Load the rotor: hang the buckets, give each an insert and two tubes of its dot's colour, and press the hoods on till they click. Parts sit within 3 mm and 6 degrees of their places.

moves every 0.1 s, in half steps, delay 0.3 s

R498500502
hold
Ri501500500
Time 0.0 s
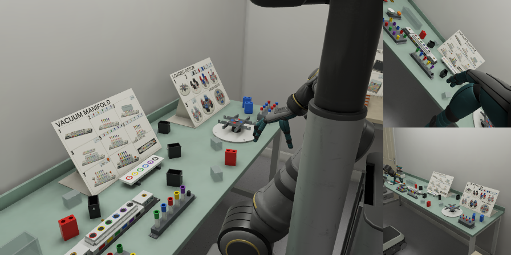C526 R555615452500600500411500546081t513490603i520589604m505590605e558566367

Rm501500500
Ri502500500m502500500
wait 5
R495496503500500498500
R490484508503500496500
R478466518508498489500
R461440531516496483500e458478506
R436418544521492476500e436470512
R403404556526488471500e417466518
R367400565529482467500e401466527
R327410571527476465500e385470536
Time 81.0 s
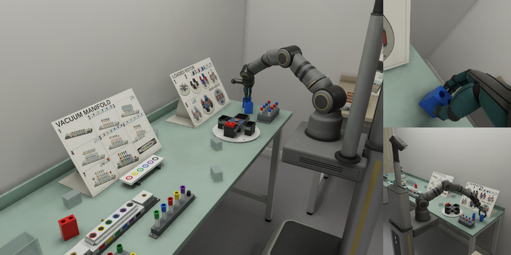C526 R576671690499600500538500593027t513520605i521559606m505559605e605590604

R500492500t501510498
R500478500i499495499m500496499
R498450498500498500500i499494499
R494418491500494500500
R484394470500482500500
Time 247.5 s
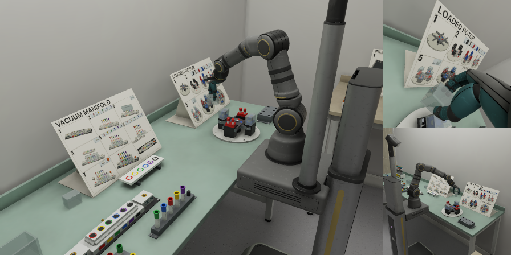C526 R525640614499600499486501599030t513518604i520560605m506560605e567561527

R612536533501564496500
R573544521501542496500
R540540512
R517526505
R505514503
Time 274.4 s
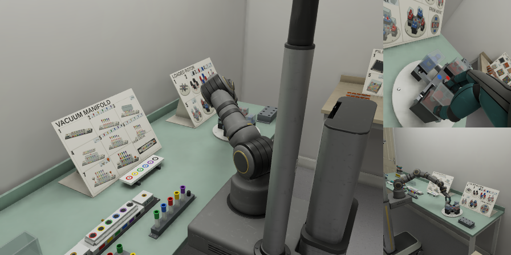C526 R542661594498600500552501585028t513518604i521558606m505559605e517592497

hold
R498528498
R498522498
R498516500
R498510500
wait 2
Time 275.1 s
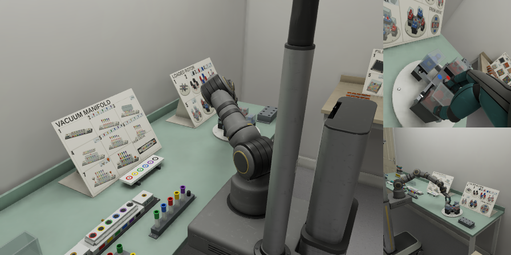C526 R542661594498600500552501585028t513518604i521558606m505558604e517592497

hold
R500500502500500500500
hold
hold
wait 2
R500500500
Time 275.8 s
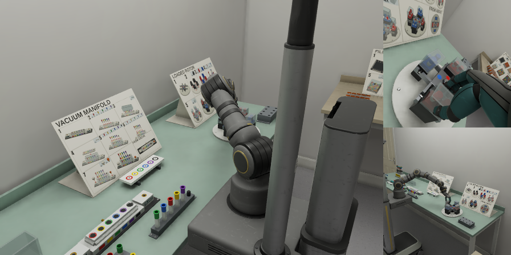C526 R542661594498600500552502585028t513518604i521558606m505558605e518592497

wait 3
Rt502524493i498487496m500490496
R498506500t500508499i499496499m500496499
R498512498t500499500i500501500m500501500
Rt500499500i500501500
R498512498498500500500t500499500i500502500m500502500
Rt500499500i500502500m500502500
Rt500496500i500507500m500506500
Rt500493500i500509500m500509500
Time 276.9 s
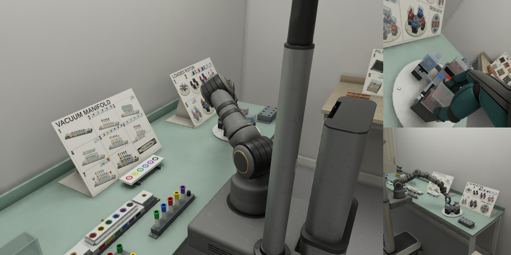C526 R542662594498600500552501585033t513515605i521560606m505560605e517592497

Rt500495500m500506500
Rt500498500i499503499
hold
R500498500
R500496500
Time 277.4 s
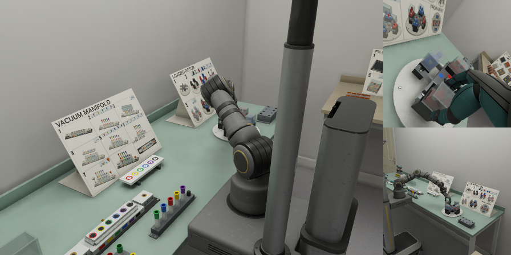C526 R542662594498600499552502585047t512509605i521569606m505568605e517592497

R500486500
R498470500
R499440494
R498412481
R499388455
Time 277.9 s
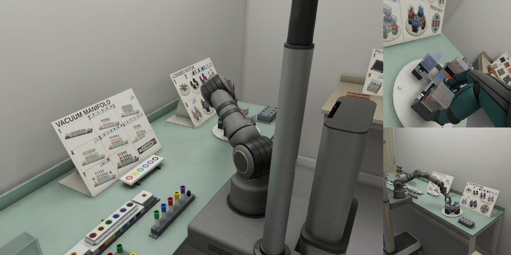C526 R542661594498600499552502585047t512509605i520569605m505568605e517592497

R499378424
R498388389
R499408363
R500442345
R499470341498500500500
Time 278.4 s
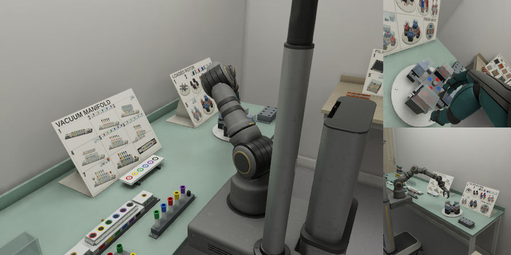C526 R542642586498600500552501585047t512510605i520569605m505568605e517582489

R499492351e531440364
R500504369e524462380
R500508398
R498506426
R498502457
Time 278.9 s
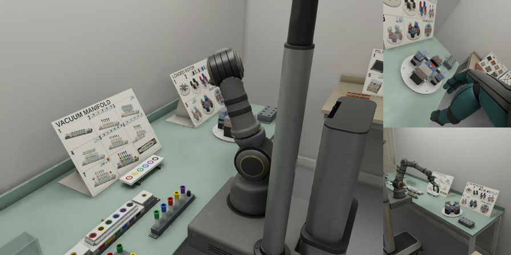C526 R542632556498600500552501585047t512510605i520569605m505568605e520563461

R498498479
hold
hold
R500500500
hold
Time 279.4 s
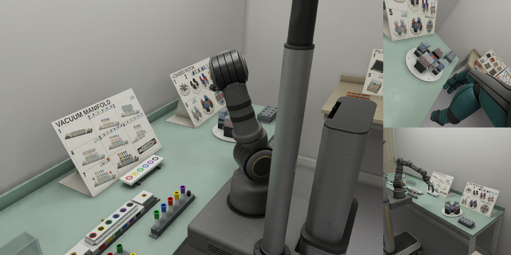C526 R542632544498600499552501585047t512510605i520569605m505568605e521560447

hold
hold
hold
hold
hold
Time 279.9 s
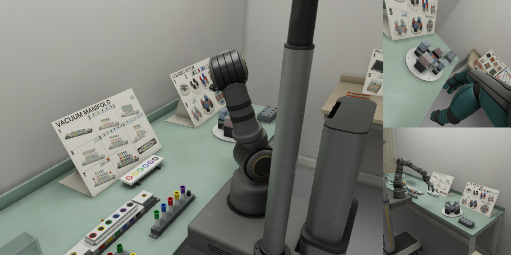C526 R542632544498600499552502585047t512510605i520569605m505568605e521560447

hold
hold
hold
hold
hold
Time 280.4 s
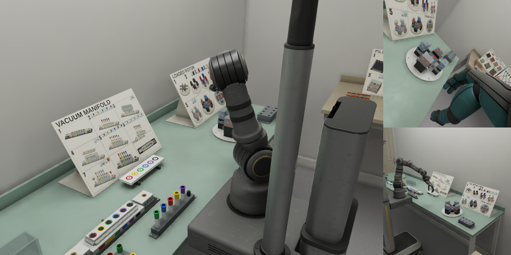C526 R542632544498600499552502585047t512510605i520569605m505568605e521560447

done
